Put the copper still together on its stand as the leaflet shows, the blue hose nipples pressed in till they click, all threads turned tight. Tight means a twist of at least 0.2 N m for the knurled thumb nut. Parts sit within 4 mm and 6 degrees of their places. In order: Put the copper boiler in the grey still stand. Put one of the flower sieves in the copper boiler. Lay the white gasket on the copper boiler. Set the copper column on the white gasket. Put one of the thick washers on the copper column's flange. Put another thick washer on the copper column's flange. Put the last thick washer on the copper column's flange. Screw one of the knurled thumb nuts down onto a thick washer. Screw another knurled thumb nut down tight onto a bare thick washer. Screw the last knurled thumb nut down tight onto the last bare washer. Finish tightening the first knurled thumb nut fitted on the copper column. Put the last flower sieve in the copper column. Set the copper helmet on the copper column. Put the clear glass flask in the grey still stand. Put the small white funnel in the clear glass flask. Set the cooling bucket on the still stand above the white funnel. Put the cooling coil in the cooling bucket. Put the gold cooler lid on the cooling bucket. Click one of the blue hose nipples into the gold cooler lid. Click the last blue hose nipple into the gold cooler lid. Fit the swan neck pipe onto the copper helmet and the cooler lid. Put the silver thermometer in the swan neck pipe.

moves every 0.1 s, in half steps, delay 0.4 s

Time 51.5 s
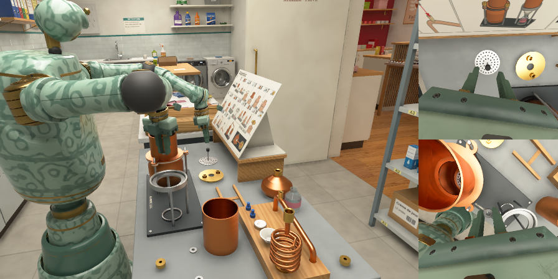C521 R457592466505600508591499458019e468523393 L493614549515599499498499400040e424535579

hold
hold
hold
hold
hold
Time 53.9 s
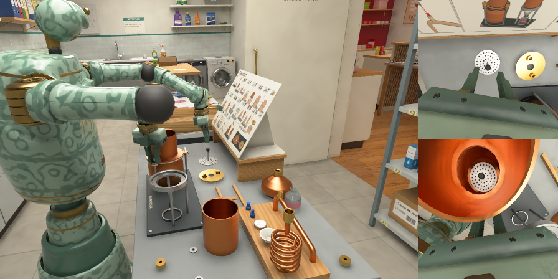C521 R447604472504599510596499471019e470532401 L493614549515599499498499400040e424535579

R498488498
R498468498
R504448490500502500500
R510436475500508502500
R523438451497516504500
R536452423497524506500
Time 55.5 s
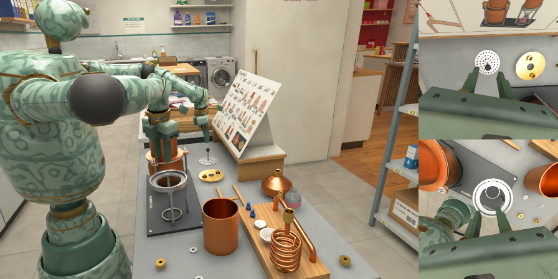C521 R464585436498600506577505436032e452521363 L493614549515599499498499400040e424535579

R537574417493526503500
R533584425494524501500
R533588429494522501500
R531590428496520501500
R530590430496520501500
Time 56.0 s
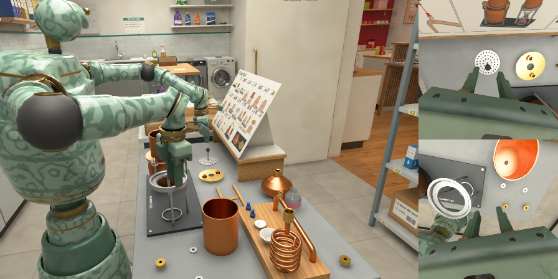C521 R476592411494600503557505418035e440526350 L493614549515599499498499400040e424535579

R530588432494520501500
R530590432494520501500
R527586436496520501500
R524574443496516499500
R517554458496512499500
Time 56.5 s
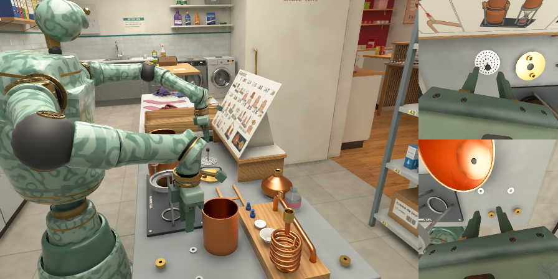C521 R484615392492600500540503408035e438534348 L493614549515599499498499400040e424535579

R510532475
R504514489498504498500
hold
hold
hold
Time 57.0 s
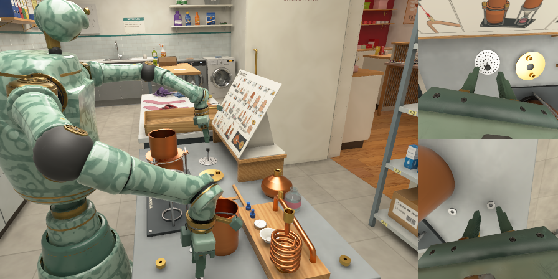C521 R491634378490599498525500403035e442540352 L493614549515599499498499400040e424535579

hold
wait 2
R496508501
R493518503
R495524503e510504510
R498520502
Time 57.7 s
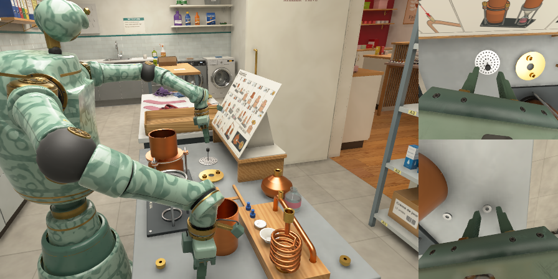C521 R491636376490600497523500403035e442541353 L493614549515599499498499400040e424535579

R500512500
R498504500
hold
R498500500500500502465
hold
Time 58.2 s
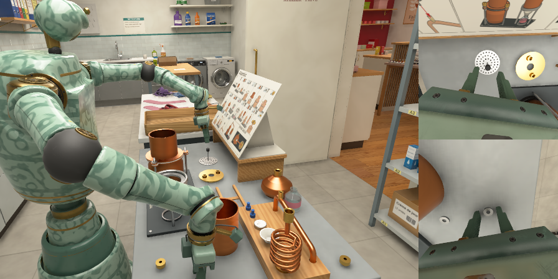C521 R491641377490599497523500403035e444542354 L493614549515599499498499400040e424535579

hold
hold
hold
hold
hold
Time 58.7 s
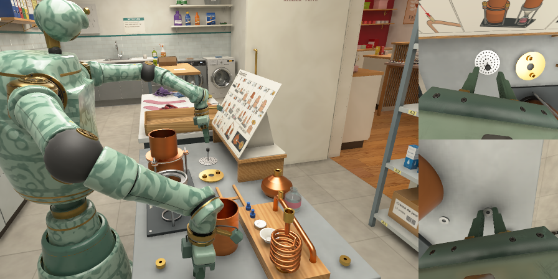C521 R491641377490599497523500403020e444542354 L493614549515599499498499400040e424535579

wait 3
R498480502
R499458506
R497430518
R494412534
R494404546
R492404556
R489404561
R489406565
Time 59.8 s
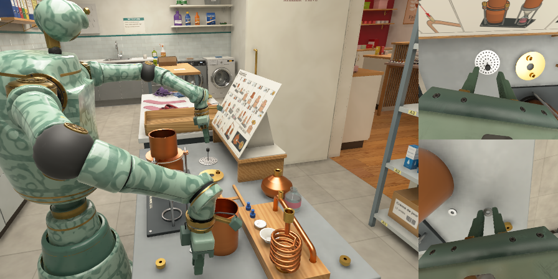C521 R490631379490599497523500403020e442539352 L493614549515599499498499400040e424535579

R490410571
R488418579e526464523
R487428587e537462535
R486438595
R485446601
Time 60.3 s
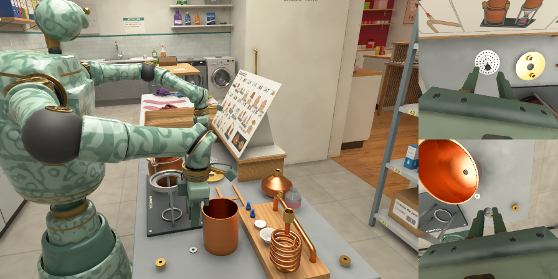C521 R488606394491600497523499403020e440531350 L493614549515599499498499400040e424535579

R484454603
R484462605
R483470609
R483484611
R483494613
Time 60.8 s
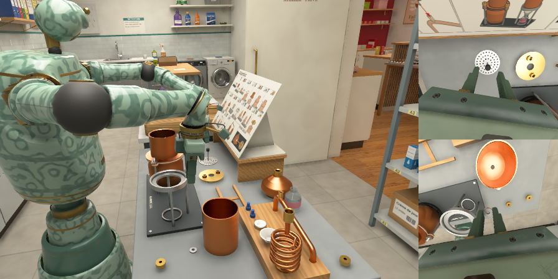C521 R485590418490599497523499403020e449523359 L493614549515599499498499400040e424535579

R483504613
R483510613
R483516611
R483518609
R483522611
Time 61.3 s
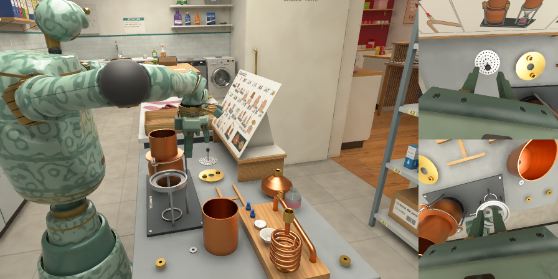C521 R481585446490599496523499403020e462516379 L493614549515599499498499400040e424535579

R483524609
R484524603
R485524597
R489518575
R493512552
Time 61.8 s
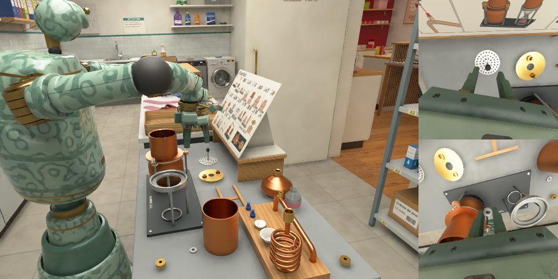C521 R477589475490599496523498403020e469517406 L493614549515599499498499400040e424535579

R498506526
hold
hold
R500500498502500500500
hold
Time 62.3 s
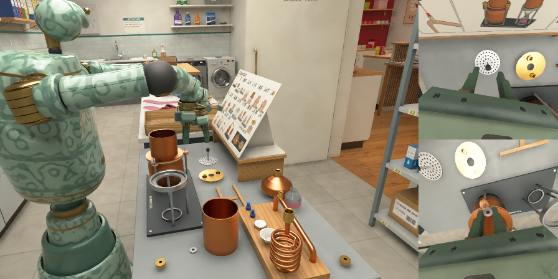C521 R474594495490599496523499403020e468521427 L493614549515599499498499400040e424535579

hold
R498498500
hold
hold
hold
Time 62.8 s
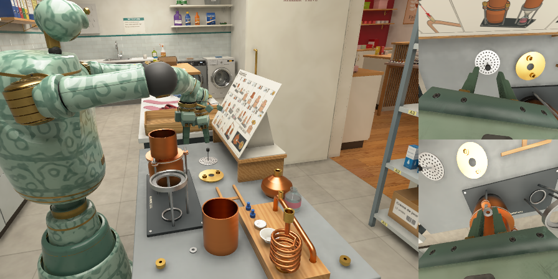C521 R475594495490599498523500403020e468522427 L493614549515599499498499400040e424535579

R493508505
R486516508498498500500
R489518506
R495516503
R498514500
R498514498
R498514500
R500518500
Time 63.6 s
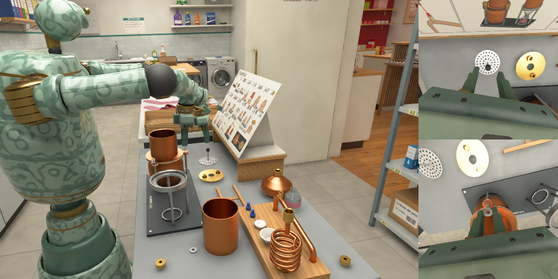C521 R473597496490599496524499403020e468523429 L493614549515599499498499400040e424535579

R500518500
R500518498
R498510500
hold
hold
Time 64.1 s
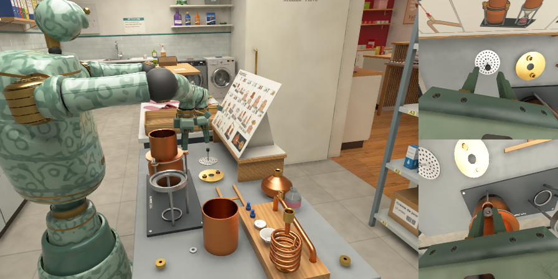C521 R473602496490599496524499403020e468526430 L493614549515599499498499400040e424535579

hold
hold
R500500500500502500510
hold
R498500498500500500500
hold
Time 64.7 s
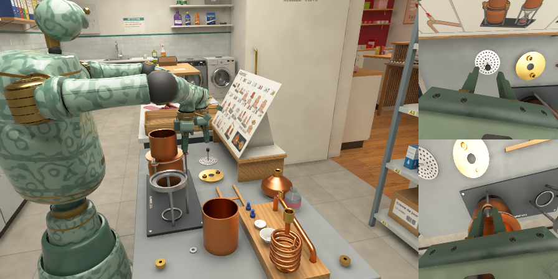C521 R473604496490599497524499403020e468528430 L493614549515599499498499400040e424535579

R500488500
R500468500
R505448493500492498500
R516438480502480498500
R531442463502466498500
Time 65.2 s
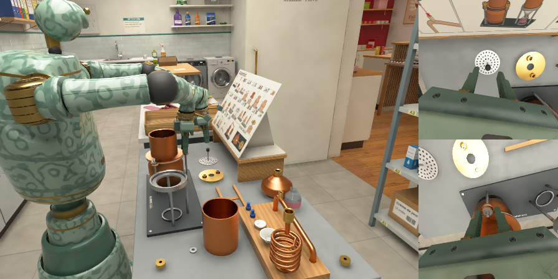C521 R473604496490599497523499403030e468528430 L493614549515599499498499400040e424535579

R546460445505450497500
R552480434505438497500
R553492428503432494500
R549496427503432494500
R545496427503432494500
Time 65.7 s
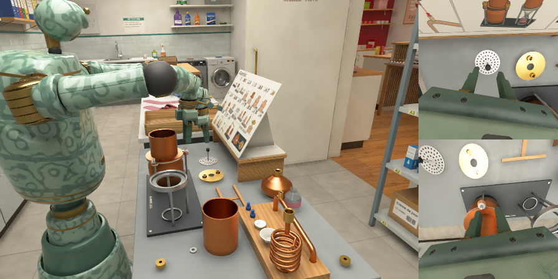C521 R477591491492600497540500409030e469521425 L493614549515599499498499400040e424535579

R540498424501432494503
R534500423499430494500
R529502424499430494500
R525504423499432494500
R520506422497432493500
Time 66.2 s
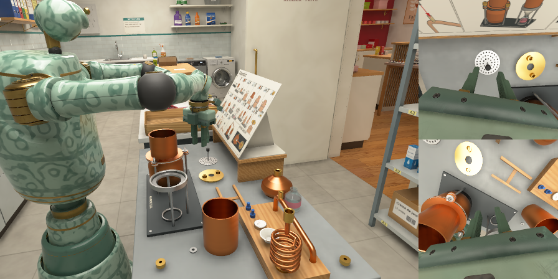C521 R490589472498600498586500448031e470526407 L493614549515599499498499400040e424535579

R516508422497432493500
R510512420497432493503
R504514419495430493500
R500516421493432493500
R496516420493432495500
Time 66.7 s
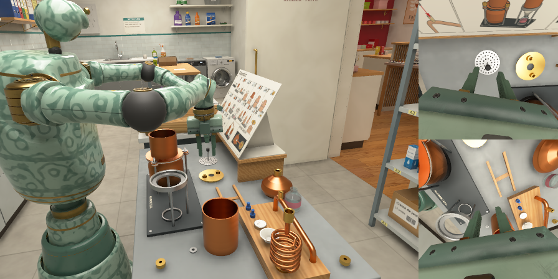C521 R497590452505600498600495508033e467532389 L493614549515599499498499400040e424535579

R490518417493432495500
R484522414491430492500
R480524415491432492500
R476524417489432494500
R472530418489434494500
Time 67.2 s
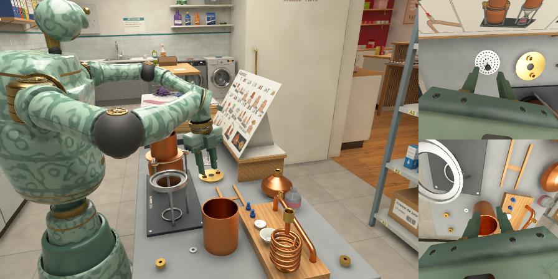C521 R498594431511599498575493565036e458538371 L493614549515599498498499400040e424535579

R469540422489436494500
R473554434491448494500
R481570458494468497500
R489580480496484499500
R495584491
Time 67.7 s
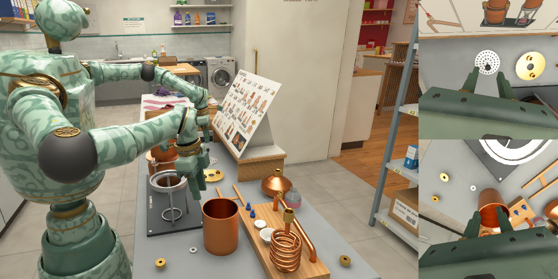C521 R492601409518598499524497597036e442541353 L493614549515599498498499400040e424535579

R498582498e508522510
R498582500
R500572500
R498558500
R498536500
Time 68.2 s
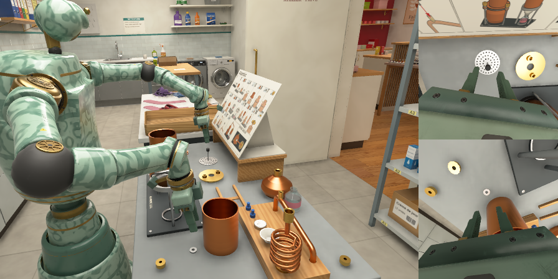C521 R488621401519598499502501600036e434545348 L493614549515599499498499400040e424535579

R498516500
hold
R500500502
hold
hold
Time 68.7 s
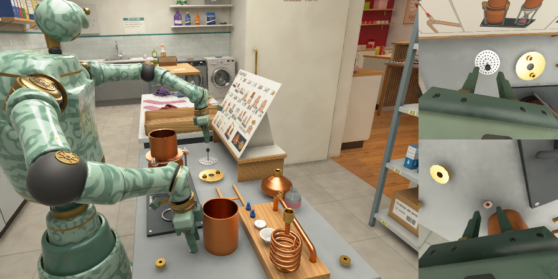C521 R488636401519598499503501600036e437551351 L493614549515599499498499400040e424535579

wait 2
R498508502
R495518503
R496522501
R498520500
hold
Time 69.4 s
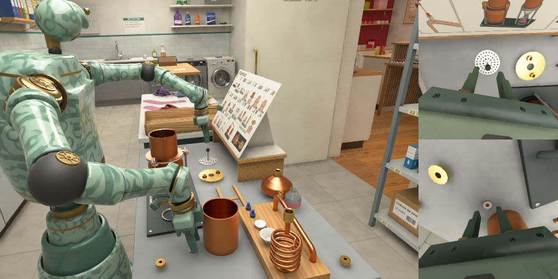C521 R488636401520598499503501600036e437551351 L493614549515599499498499400040e424535579

hold
R498500500500500498465
hold
R498500500500500500500
hold
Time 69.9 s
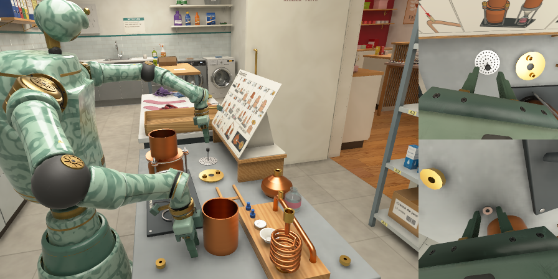C521 R488640402520598499503501600036e437554352 L493614549515599499498499400040e424535579

hold
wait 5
R500480502
R499458506
R494432513500502500500
R488414520
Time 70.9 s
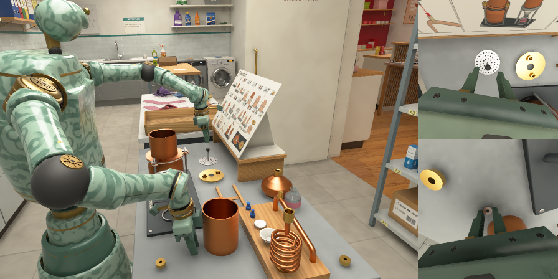C521 R487640402520598499503501600020e437553352 L493614549515599499498499400040e424535579

R485402530500504502500
R481398539500506502500
R480396543500506502500
R478396545500506502500
R476398547500508502500
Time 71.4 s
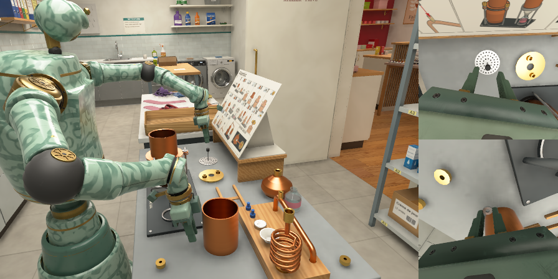C521 R486628404521598499504501600020e436549350 L493614549515599499498499400040e424535579

R475400552500508500500
R469410562500508502500
R463422573500510502500e558464551
R459432584500512502500e566458564
R456442590500514502500
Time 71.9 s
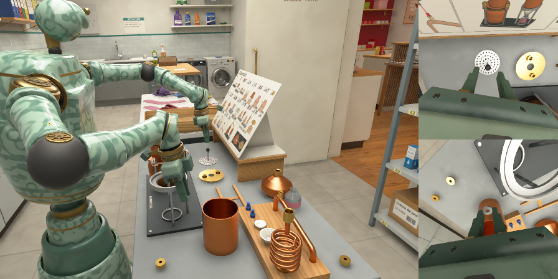C521 R481601415520598498509500600020e440542351 L493614549515599499498499400040e424535579

R453450593500514502500
R451454593500512500500
R451456595500512500500
R451458595500514502500
R451462597502514502500
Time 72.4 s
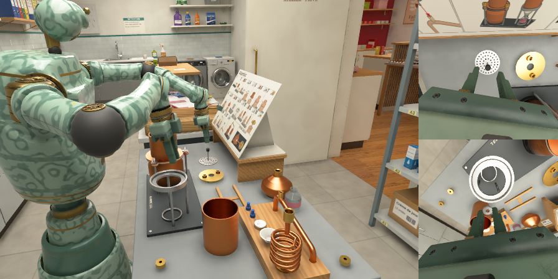C521 R472582434520598496519500598020e454533365 L493614549515599499498499400040e424535579

R451466597502514500500
R450476599502514500500
R448486601502514500500
R448502603502514500500e493482623
R448514601502514500500e487496620
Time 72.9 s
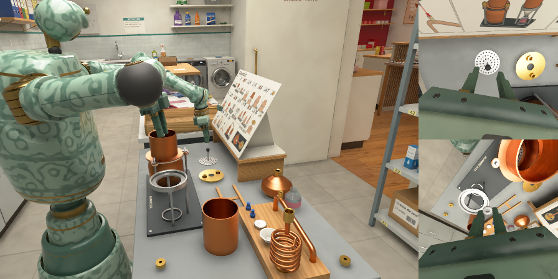C521 R460571459519598493531501595020e467517392 L493614549515599499498499400040e424535579

R450522599502514500500e480504616
R451528595502514500500e473510611
R457542586502512498500e476526593
R465556571502510498500
R478576545502506500500
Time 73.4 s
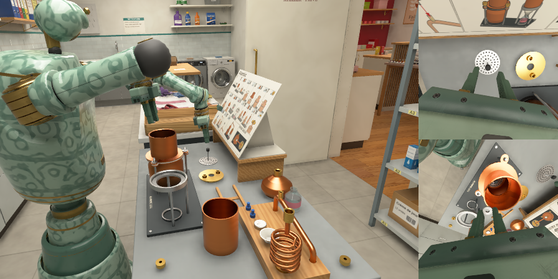C521 R447569485518598490543501590020e466508424 L493614549515599499498499400040e424535579

R490588521
R497578508
R500554502
R500528500
hold
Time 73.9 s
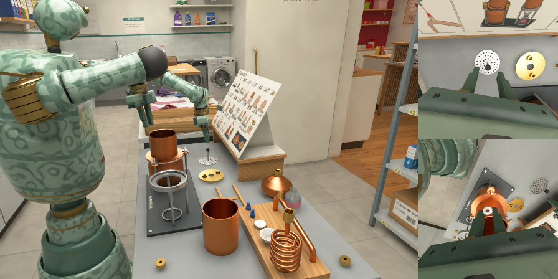C521 R438582504518598488552501585020e460515448 L493614549515599498498499400040e424535579

hold
hold
hold
hold
hold
